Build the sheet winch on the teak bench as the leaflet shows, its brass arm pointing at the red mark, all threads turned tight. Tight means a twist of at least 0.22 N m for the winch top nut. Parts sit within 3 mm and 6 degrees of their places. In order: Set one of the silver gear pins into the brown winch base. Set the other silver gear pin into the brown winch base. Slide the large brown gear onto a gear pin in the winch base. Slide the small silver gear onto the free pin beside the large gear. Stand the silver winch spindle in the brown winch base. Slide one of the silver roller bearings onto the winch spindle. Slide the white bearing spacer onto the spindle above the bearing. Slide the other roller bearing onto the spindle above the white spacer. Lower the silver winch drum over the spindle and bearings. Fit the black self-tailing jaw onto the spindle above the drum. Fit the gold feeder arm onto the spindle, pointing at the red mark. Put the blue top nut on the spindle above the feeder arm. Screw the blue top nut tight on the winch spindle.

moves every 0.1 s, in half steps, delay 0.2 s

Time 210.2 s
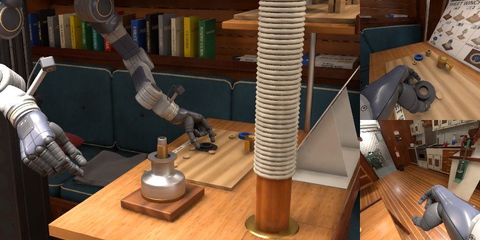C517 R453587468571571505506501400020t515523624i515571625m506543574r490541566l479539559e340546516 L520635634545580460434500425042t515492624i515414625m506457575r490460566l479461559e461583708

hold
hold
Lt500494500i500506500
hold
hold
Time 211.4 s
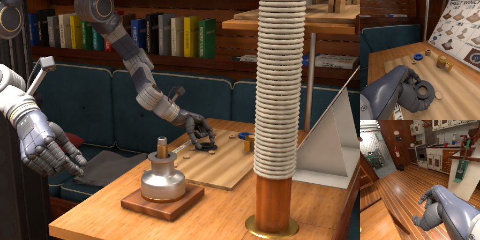C517 R453587468571571505506501400020t515523624i515571625m506543574r490541566l479539559e340546516 L520636634545580460434500425034t515488624i515421625m506456574r490460565l479461559e461583708

Lm500500497r500500497l501500497
Lm501500497r500500497
Li501517497m501500497r500500497l500500498
Lm500500497r500500497l500500498
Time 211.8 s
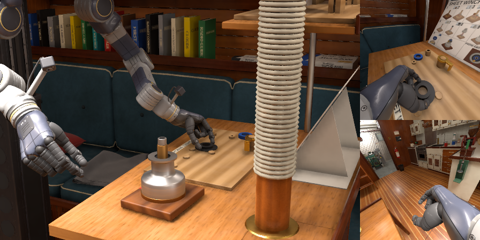C517 R453587468571571505506501400020t515523624i515571625m506543574r490541566l479539560e340546516 L520636634545580460434500425034t515488625i516421625m506456570r490460562l479461556e461583708

L500500500
Lm500500497r500499497l500499498
hold
Lm500500497
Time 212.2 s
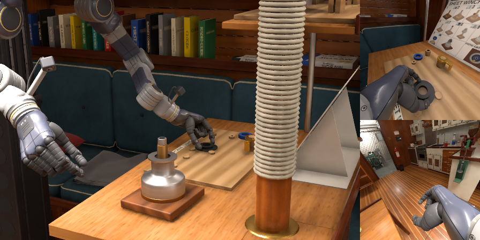C517 R453587468571571505506501400020t515523624i515571625m506543574r490541566l479539559e340546516 L520636634545580460434500425034t515488625i516421625m506456565r491460558l479460552e461583708

hold
Lm500499498r499499499l500499499
hold
L498492502
L496480500500502500500r500498499
L492462495500508500500
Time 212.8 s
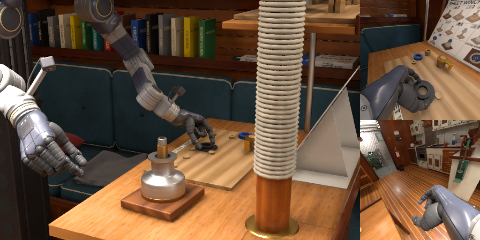C517 R453587468571571505506501400020t515523624i515571625m506543574r490541566l479539559e340546516 L520635634545580460434500425035t515488625i516421625m506455562r490459556l478459551e461583708

L485448485500516500500
L483434459500524498500e526482502
L484422431500530498500e541488483
L487422413500534500500e548494465
